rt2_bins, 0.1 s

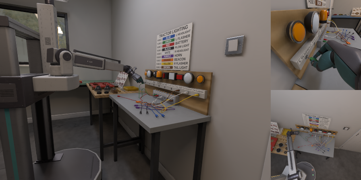R 755 376 907, 62 13 -77, 21 -98 1, 0, tips 17 39 121, 17 61 122, 7 33 70, -8 29 65, -17 31 57. Base. Camera 341 -1054 1074, 22 96 -17, 97 -23 2

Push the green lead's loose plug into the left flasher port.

0 130 129 128 128 128 128 255 128 128 128 128 127 128 128 128 128 128 128 128 128 128 128 128 128 128
